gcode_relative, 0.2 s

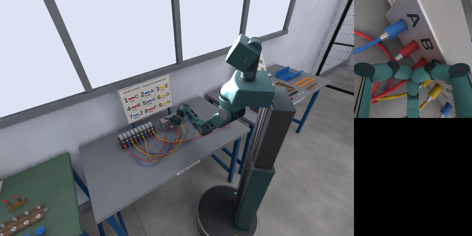R 524 -370 46, 42 -40 -81, -30 -91 29, 2, tips 0 -10 137, 6 3 133, -10 6 137. Base. Camera 142 743 1030, 23 -75 -62, -97 -23 -8

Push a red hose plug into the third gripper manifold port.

G91 G1 X-4.4 Y4.5 Z0.5 A0.0 B0.0 C0.0 S19.9
M100 (thumb) 0.0 -9.5 3.6
M100 (index) 8.6 4.4 4.0
M100 (middle) -10.9 6.0 4.6
